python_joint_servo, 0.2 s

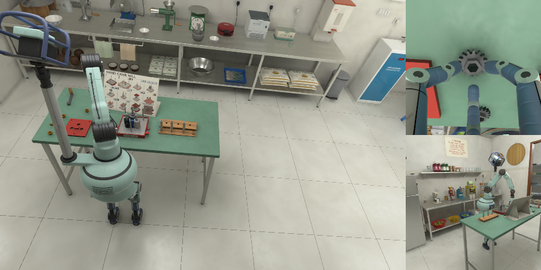R joints -21 29 123 -8 21 147, 362 144 46, 0 0 -100, -49 -87 0, 38, tips 0 -27 146, 23 13 146, -23 14 146. Torso joints 279. Base. Camera -1055 -401 1437, 68 -11 -73, -3 -99 11
arm.servo_j([-0.358, 0.504, 2.138, -0.133, 0.375, 2.561])
arm.gripper.move(0.038)
arm.move_thumb(0.000, -0.027, 0.146)
arm.move_index(0.023, 0.013, 0.146)
arm.move_middle(-0.023, 0.014, 0.146)
torso.move(0.279)
base.move(0.000, 0.000, 0.000)

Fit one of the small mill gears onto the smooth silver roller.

arm.servo_j([-0.355, 0.544, 2.131, -0.145, 0.341, 2.499])
arm.gripper.move(0.030)
arm.move_thumb(0.000, -0.023, 0.146)
arm.move_index(0.019, 0.011, 0.146)
arm.move_middle(-0.020, 0.012, 0.146)
